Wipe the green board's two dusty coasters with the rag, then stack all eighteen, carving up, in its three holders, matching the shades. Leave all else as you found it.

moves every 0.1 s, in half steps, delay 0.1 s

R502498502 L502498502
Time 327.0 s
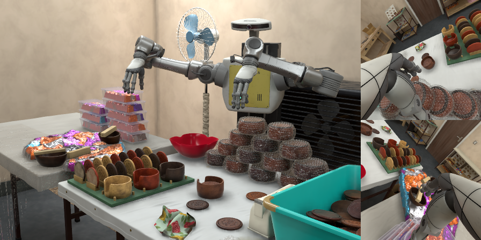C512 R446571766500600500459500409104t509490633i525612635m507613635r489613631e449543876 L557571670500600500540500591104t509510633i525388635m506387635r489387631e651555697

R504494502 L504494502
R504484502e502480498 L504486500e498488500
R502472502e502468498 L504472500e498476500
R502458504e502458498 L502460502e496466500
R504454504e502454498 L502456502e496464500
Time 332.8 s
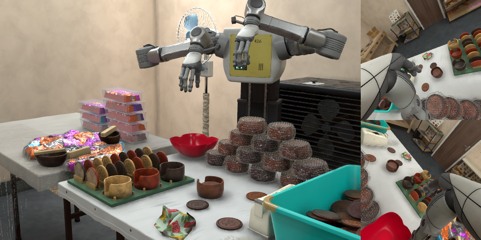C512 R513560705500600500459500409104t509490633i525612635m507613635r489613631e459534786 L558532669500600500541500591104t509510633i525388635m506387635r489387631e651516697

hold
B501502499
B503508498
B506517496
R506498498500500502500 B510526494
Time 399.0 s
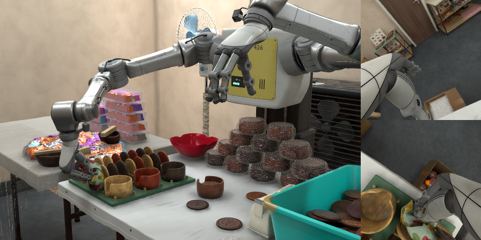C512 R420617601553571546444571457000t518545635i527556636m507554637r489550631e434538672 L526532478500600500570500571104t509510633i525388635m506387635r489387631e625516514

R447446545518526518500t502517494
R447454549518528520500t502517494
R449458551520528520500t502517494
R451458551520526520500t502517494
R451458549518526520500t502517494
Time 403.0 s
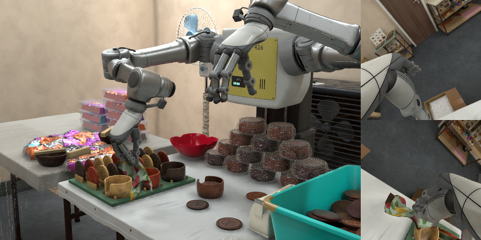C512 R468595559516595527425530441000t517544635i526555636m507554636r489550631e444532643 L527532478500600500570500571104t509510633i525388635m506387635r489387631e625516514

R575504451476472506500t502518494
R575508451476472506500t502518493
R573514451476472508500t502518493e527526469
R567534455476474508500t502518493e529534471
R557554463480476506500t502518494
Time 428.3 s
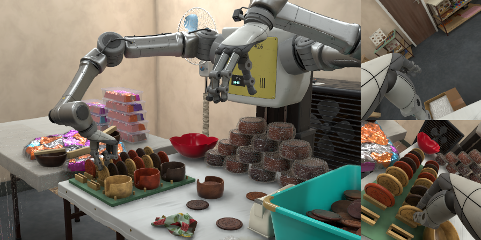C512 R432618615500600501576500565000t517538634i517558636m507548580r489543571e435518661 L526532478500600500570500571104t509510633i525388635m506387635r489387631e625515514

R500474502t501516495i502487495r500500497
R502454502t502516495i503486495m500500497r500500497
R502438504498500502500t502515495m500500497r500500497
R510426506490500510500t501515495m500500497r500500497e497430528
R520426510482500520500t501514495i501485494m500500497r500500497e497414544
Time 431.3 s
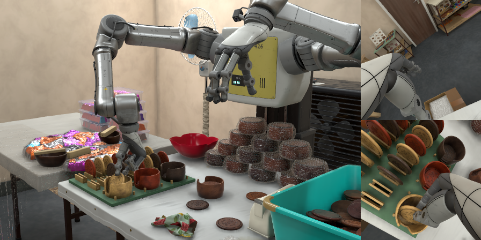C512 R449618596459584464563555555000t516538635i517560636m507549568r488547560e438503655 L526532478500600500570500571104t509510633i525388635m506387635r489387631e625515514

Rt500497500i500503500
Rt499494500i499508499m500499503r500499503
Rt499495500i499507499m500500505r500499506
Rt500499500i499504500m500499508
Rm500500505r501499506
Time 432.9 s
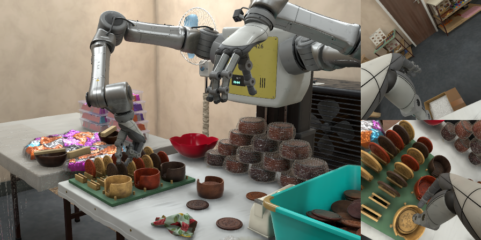C512 R448607605475594478571533562006t516535635i517567636m507547580r489543571e435500665 L527532478500600500570500571104t509510633i525388635m506387635r489387631e625515514

R411500576518500480500
R411502576518502482500
R411502574518502482500
R415504572518500484500
R431516559514500486500
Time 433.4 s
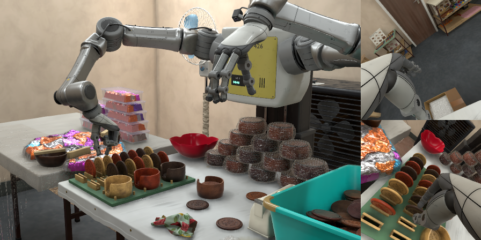C512 R426607625494600494575509565006t516535635i517567636m507547580r489543571e431508675 L526532478500600500570500571104t509510633i525388635m506387635r489387631e625515514

R449524543510500490500e500538486
R472518525
hold
hold
R502498502
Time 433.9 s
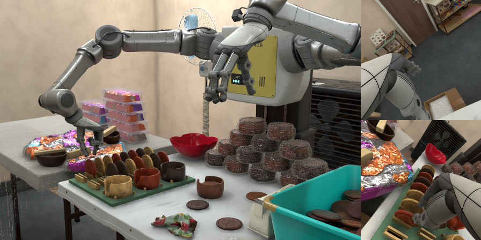C512 R417610633500600500576500565006t516535635i517567636m507547580r489544571e431512675 L526532478500600500570500571104t509510633i525388635m506387635r489387631e626515514

R502502502t500502500i500498500 Le490512498
R500516502t501506500i501494500
R500530502502500500500
R502532500t501505500i501494500
R502528500t501505500i501494500
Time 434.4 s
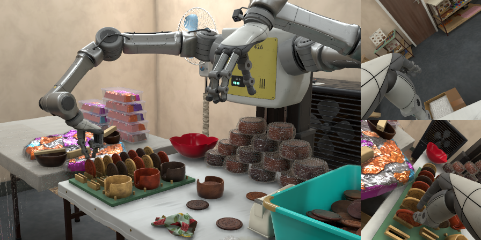C512 R417615633500600501576499565000t517539635i517562636m507547580r489544571e431517673 L526532478500600500570500571104t509510633i525388635m506387635r489387631e625516514

R502514502t500501500i500494500
Rt501505498i501495498
Rt501511496i501491496m500500498r500500498
Rt502518493i502488494m500500496r500500497
Rt502519494r500500497
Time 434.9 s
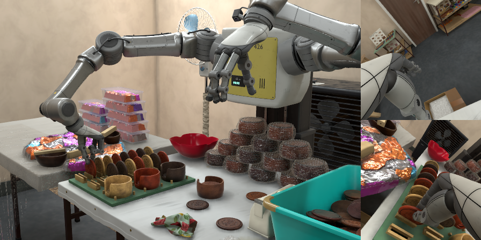C512 R417618633500600501576500565000t516538635i518557636m507547579r489544570e432518673 L526532478500600500570500571104t509510633i525388635m506387635r489387631e625516514

R502488502t502517494i502488494m500500497r500500497
R502474502t501515495m500500497r500500497
R502452502t501515495m500500497r500500497
R504436504498500502500t501514495m500500497r500501497
R512426508490500512500t501514495m500500497r500501497
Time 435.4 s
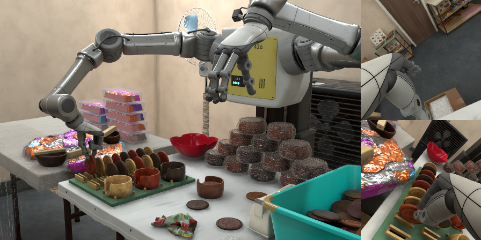C512 R417611632499600500576500565000t517541634i517559636m507547573r489544565e431512676 L526532478500600500570500571104t509510633i525388635m506387635r489387631e625516514

R528424511482500520500t501514495m500500497r500501497
R554438503478500524500t501514495m500500497
R576460493478500524500t501514495m500501497r500501498
R592482482480500522500t501514495i503486494e508460522
R600498474480500518500t501514495r500502499e508470498
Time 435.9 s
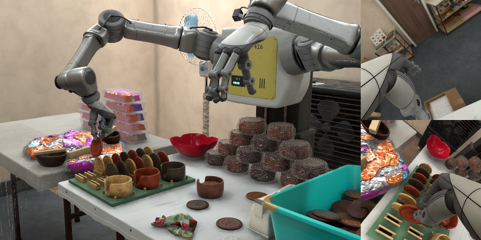C512 R429596632479596483573527563000t517541634i517559636m507548569r489545561e433494691 L526532478500600500570500571104t509510633i525388635m506387635r489387631e625516514

R601506472482500518500t501514495
R603508472482500518500t501514495
R604508474482500518500t501514495i501486495
R604508474482500516500t501514495
R602510474482500516500t501514495
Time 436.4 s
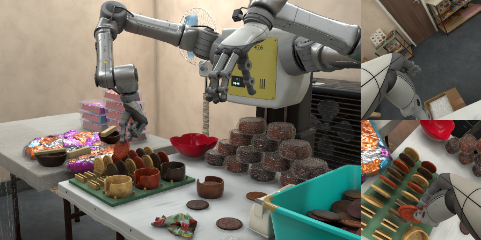C512 R455598623461586468565550557000t517541634i518559635m507548568r489547560e435488680 L526532478500600500570500571104t509510633i525388635m506387635r489387631e625516514

R596516474482500516500t501514495
R572530481488500512500t501514495e522506402
R546538489492500508500t501514495
R522526498t501514495
R506508504t501514495
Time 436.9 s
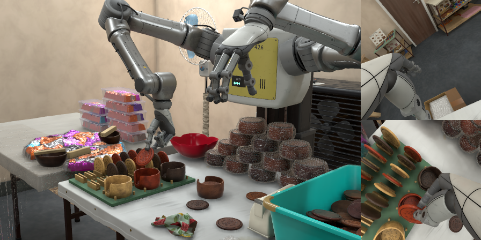C512 R474605617451576458558564550000t517541634i517559636m507548568r489547560e440489658 L527532477500600500570500571104t509510633i525388635m506387635r489387631e625516514

Rt501514495
Rt501514495
R502502502t501514495
R500518500t501514495
R498534500t501514495i503485494
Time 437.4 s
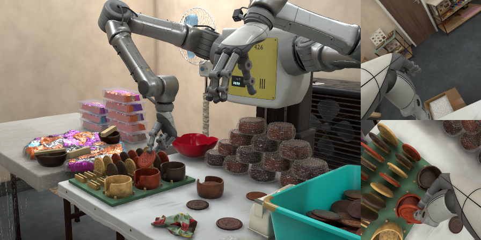C512 R474606617451577458558564550000t517541634i517559636m507548568r489547560e439491658 L527532478500600500570500571104t509510633i525388635m506387635r489387631e625516514

R496544502t501514495
R496544502t501514495
R496536502t501514495e500528486
R496526500t501510497i501489496
R500514500t500504499i500496499
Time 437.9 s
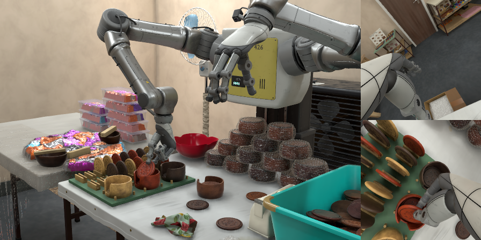C512 R473616616451577458558564550000t517541634i519559636m507548568r489547560e439499654 L526532478500600500570500571104t509510633i525388635m506387635r489387631e625516514

R500504502t500499500i500501500
hold
Ri500501500
Rt500499500
Rt500497500i500503500
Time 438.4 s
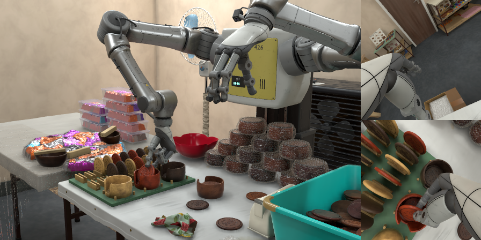C512 R473618616451577458558564550000t517539634i518561636m507548568r489547560e439500654 L526532478500600500570500571104t509510633i525388635m506387635r489387631e625516514

Rt499495499i499506499m500500502r500499503
Rm500500505r500497506
Rt500498500i499503500m500499504r500497507
Rm500499507r500498507
hold
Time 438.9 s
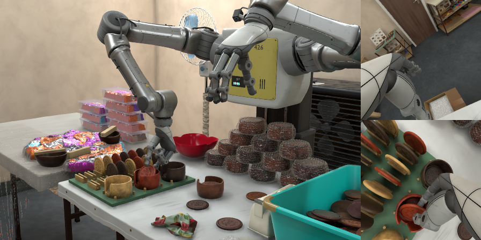C512 R473618616451577458558564550007t516534634i517568635m507547573r489544567e439500654 L526532478500600500570500571104t509510633i525388635m506387635r489387631e625516514

Rm500501504r500500503
Rm500500502
Rm499500502
R502496504m499500502
R510484512506500494500m500500502
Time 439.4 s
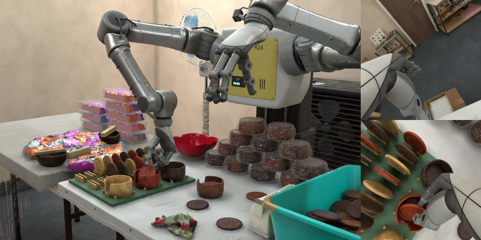C512 R473618616451577458558564550006t516535634i517567636m506547579r489544571e439500654 L526532478500600500570500571104t509510633i525388635m506387635r489387631e625516514

R516468520512500486500
R502452520518500480500m500500501
R480446514522500476500
R450460507523500472500
R426478503523500472500
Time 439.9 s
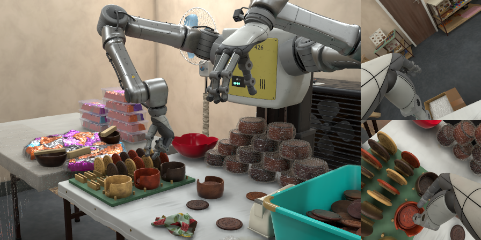C512 R470607620467590473568543559006t516535634i517567636m507547580r489544571e435495667 L527532478500600500570500571104t509510633i525388635m506387635r489387631e625516514

R412494502523500472500
R406500502523500472500
R404502500521500472500
R406504500522500476500
R422514499520500480500
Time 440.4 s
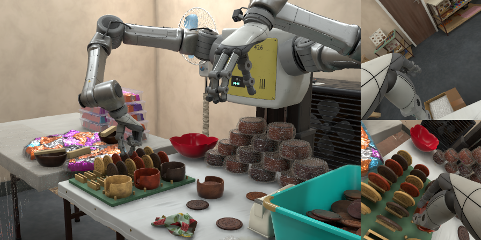C512 R446607621493600493575510565006t516535634i517567636m507547580r489544571e432505673 L526532478500600500570500571104t509510633i525388635m506387635r489387631e625516514

R444524499514500486500
R470520501508500494500
hold
hold
hold
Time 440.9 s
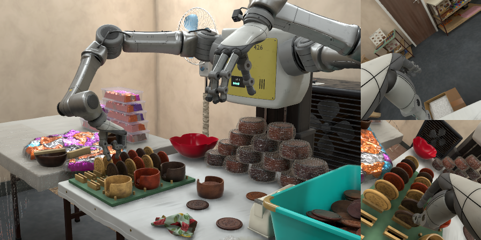C512 R439611621500600500576500566006t516535634i517567636m507547580r489544571e432512669 L526532478500600500570500571104t509510633i525388635m506387635r489387631e625516514

R500516502t500501500i499498500
R500532502t501505500i500495500
R502536502i501495500
R502526502t501504500i501494500
R502514504t501504500i501494500
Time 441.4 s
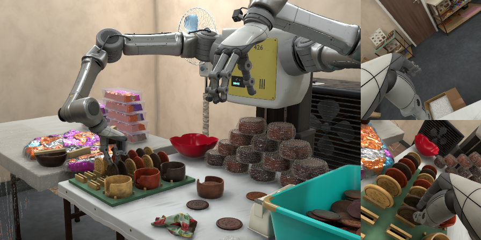C512 R439617621500600501575500566000t517538634i518562636m507547580r489544571e433516667 L526532478500600500570500571104t509510633i525388635m506387635r489387631e625516514

Rt500499500i500494500
Rt500503499i500497499
R502498502t501509497i501493497m500500498r500500499
R502496502t502516495i502489495m500500496r500500497
R500488502t502518494i502489494
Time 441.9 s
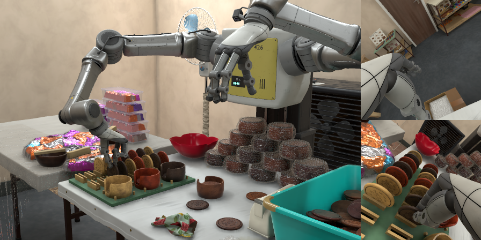C512 R439618621500600500575500566000t516538635i518556636m507547578r489544570e433517668 L526532478500600500570500571104t509510633i525388635m506387635r489387631e625516514

R500474502t502518494i502490495m500500497r500500497
R502454502t501516494m500500497r500500497e500472504
R504438502498500502500t501513495i502487494m500500497r500500497e500458510
R512428510490500510500t501512496i503485494m500500497r500500497e499438532
R526426518482500520500t501512496m500500497r500501497
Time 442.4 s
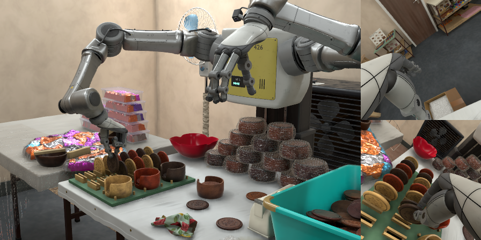C512 R440605622496600497575505566000t517541634i518559635m507547573r489544565e432506673 L526532478500600500570500571104t509510633i525388635m506387635r489387631e625516514

R552438525478500524500t501513496m500500497r500501497
R575458529478500524500t501513496i501486494m500500497r500501497
R589482528480500522500t501513496m500500497r500501498
R599498526482500518500t501513496m500501498
R603506526482500518500t501513496m500501498r500502499e508474486
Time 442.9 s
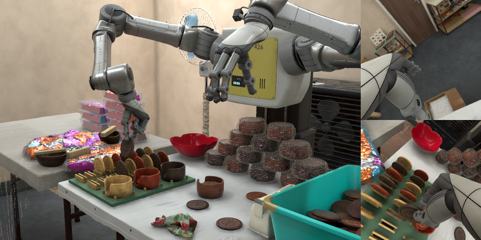C512 R459596628473594478571534562000t517540634i518558635m507548569r489545561e434491684 L526532478500600500570500571104t509510633i525388635m506387635r489387631e625516514

R603508528482500518500t501513496i502487495e511474464
R603506530482500518500t501514495e515478442
R603508530484500518500t501514495e518486416
R603512528484500518500t501513496
R597518526484500516500t501513496
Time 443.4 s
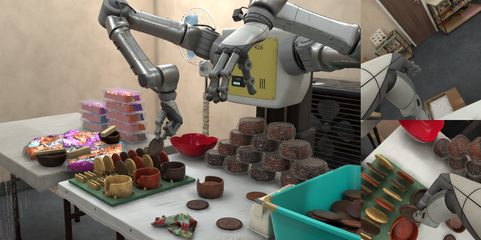C512 R486599634457582463561557554000t517540634i518559635m507549568r489547560e439486664 L526532478500600500570500571104t509510633i525388635m506387635r489387631e625516514

R570528519488500512500t501513496
R544538513492502506500t501513496
R520528510496502502500t501513496
Rt501513496
Rt501513496
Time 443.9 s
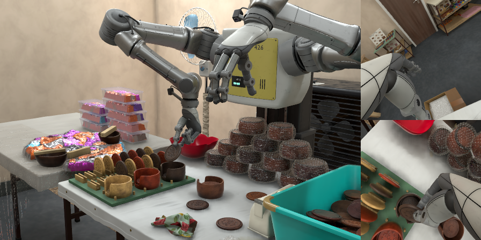C512 R496605636451576458558564550000t517540634i518558635m507549568r489547560e442499647 L526532478500600500570500571104t509510633i525388635m506387635r489387631e625516514

R502498504t501513495
R502502502t501513495e504498496
R500518500t500513495e502512492
R498534500t500513496e500532492
R496544500t500513496e498538492
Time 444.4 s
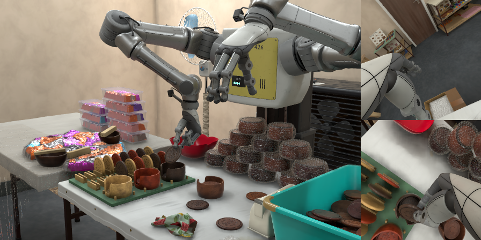C512 R496609636451577458558564550000t517540634i518558635m507549568r489547560e442502646 L527532478500600500570500571104t509510633i525388635m506387635r489387631e625516514

R496544500t500513496
R496536498t500513496
R496526498t500510497i502490496
R498514502t500503499i501496499
Rt500499500i500501500
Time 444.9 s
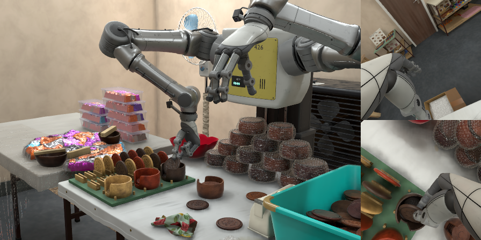C512 R495618635451577458558564550000t517540634i518559635m507549568r489547560e442510645 L526532478500600500570500571104t509510633i525388635m506387635r489387631e625516514

R500500502
Rt500499500i500501500
Ri500501500
Rt499497500i499503500
Rt500496500i499506500m500499503r500499503
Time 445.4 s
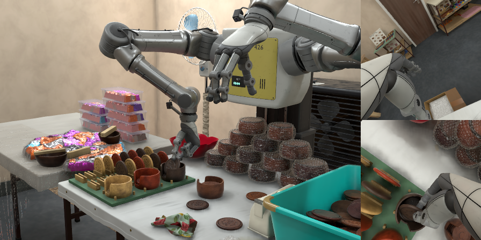C512 R495618635451577458558564550001t516537634i518561636m507549568r489547560e442510645 L526532478500600500570500571104t509510633i525388635m506387635r489387631e625516514

Rm500500505r500497506
Rt500499500m500499508r500497507
Rm500499506r500498507
Rm500501504
Rm500500502r500500503
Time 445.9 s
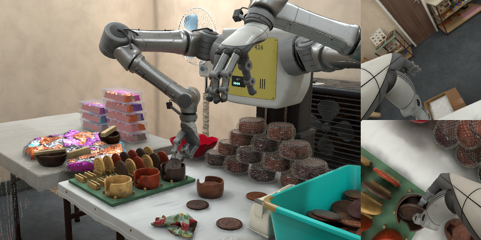C512 R495618635451577458558564550006t516535634i517567636m507547576r489543570e442510645 L526532478500600500570500571104t509510633i525388635m506387635r489387631e625516514

Rm500500502
Rm500499503r500500501
R502496504m500500502
R512484512506500494500m500500502
R516470520512500488500
R502454520518500480500e493424538
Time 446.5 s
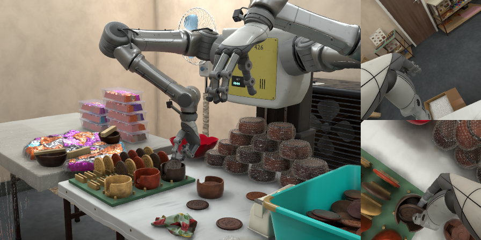C512 R497616636454579460560561552006t516535634i517567636m507547580r489543571e441506646 L526532478500600500570500571104t509510633i525388635m506387635r489387631e625516514

R478444516522500476500e485402570
R444456505520500476500e474424607
R414478500516500478500e461478639
R396494500514500482500e461516639
R392500502514500484500
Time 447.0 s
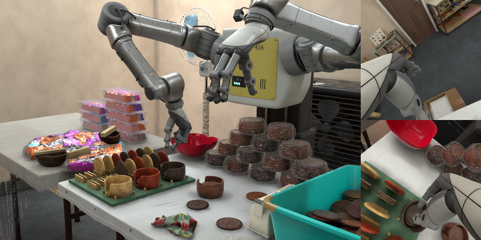C512 R484606639471592475569538561006t516535634i517567636m507547580r489543571e434493675 L527532478500600500570500571104t509510633i525388635m506387635r489387631e625516514

R392502500512500486500
R396502498512502488500
R396500498512502488500
R394500500512500486500
R394502500512500486500
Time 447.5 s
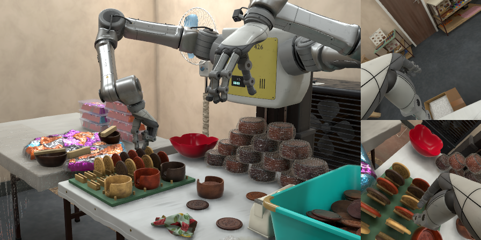C512 R456606639485598486574521564006t516535634i517567636m507547580r489543571e432499689 L526532478500600500570500571104t509510633i525388635m506387635r489387631e625516514

R394502500514500488500
R396502500514500490500
R400504498512500490500
R420514500510500492500
R446522501506500494500
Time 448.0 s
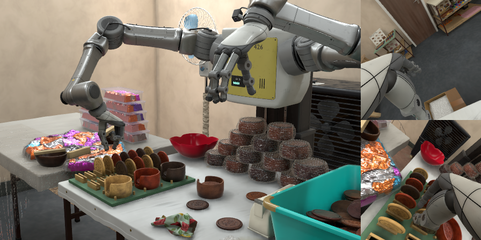C512 R429607639498600498576503565006t516535634i517567636m507547580r489543571e431507684 L526532478500600500570500571104t509510633i525388635m506387635r489387631e625516514

R472518503
hold
hold
hold
R502516502t500502500i500497500
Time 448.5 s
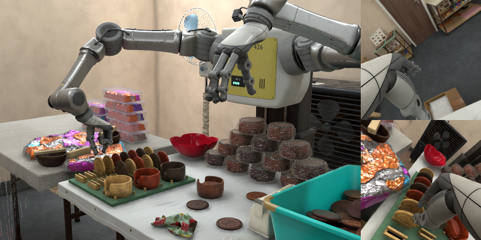C512 R424610639500600500576500565006t516535634i517567636m507547580r489543571e430510682 L526532478500600500570500571104t509510633i525388635m506387635r489387631e625516514

R500532502t501505500i501494500
R500534502e502522476
R500528502t501505500i501494500e502520476 Le492502498
R502514502t500499500i500494500e500518490
Rt500499500i500494500e500508494
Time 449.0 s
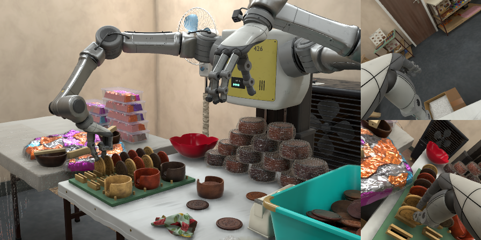C512 R424618639500600500576500565000t517539635i518560636m507547580r489543571e431514680 L526532478500600500570500571104t509510633i525388635m506387635r489387631e625516514

Rt501506498i501494497m500500499
Rt502514496i502492496m500500497r500500497
R502496500t502519494i502489495m500500496
R502486500502500500500t502516495i502487495r500500497
R502474502t501515495m500500497r500500497
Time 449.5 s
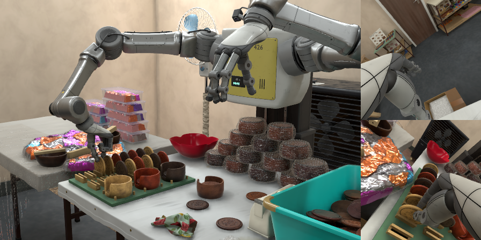C512 R424618639500600500576500565000t517540634i518559635m507547577r489544568e431513680 L526532478500600500570500571104t509510633i525388635m506387635r489387631e625516514

R502454502t501514495m500500497r500500497
R504438504498500502500t501514495m500500497r500500497
R512424506488500512500t501514495m500500497r500501497
R524422502480500522500t501513495m500500497r500501497
R540438479476500526500t501513495m500500497r500501497
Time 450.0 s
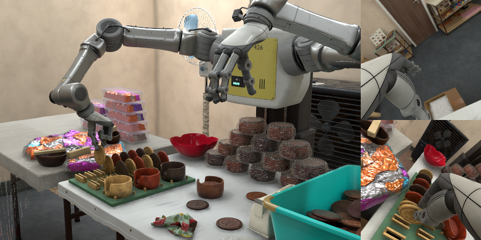C512 R425603639493600495575509565000t517541634i518559636m507547572r489544564e431499690 L526532478500600500570500571104t509510633i525388635m506387635r489387631e625516514

R551462453476500526500t501513495m500500497r500501498
R555488429478500524500t501514496m500501497r500501498
R558502413478500524500t501514496r500501499e505482444
R560508409478500524500t501514496r500501499e507486430
R562508411476498524500t501514495e511490422
